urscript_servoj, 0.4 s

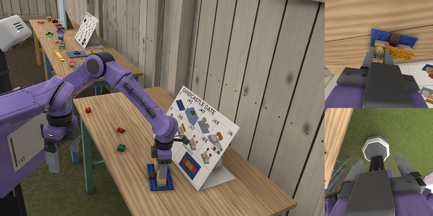R joints 152 40 68 116 -5 -110 103, 340 -110 1011, 0 0 -100, 0 -100 0, 94. L joints 137 -1 13 83 8 -65 -123, 572 164 809, 1 0 -100, -41 91 0, 30. Torso joints 572. Base. Camera 779 -699 1551, -22 86 -46, 96 28 6
servoj([2.6469, 0.6940, 1.1861, 2.0298, -0.0891, -1.9220, 1.7941]) # right
rq_move(0) # right
servoj([2.3978, -0.0113, 0.2191, 1.4420, 0.1374, -1.1328, -2.1475]) # left
rq_move(173) # left
set_torso([0.572])
set_base([0.000, 0.000, 0.0000])

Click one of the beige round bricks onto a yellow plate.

servoj([2.6477, 0.6930, 1.1862, 2.0275, -0.0866, -1.9240, 1.7942]) # right
servoj([2.3984, -0.0066, 0.2218, 1.4415, 0.1404, -1.1399, -2.1468]) # left
rq_move(124) # left
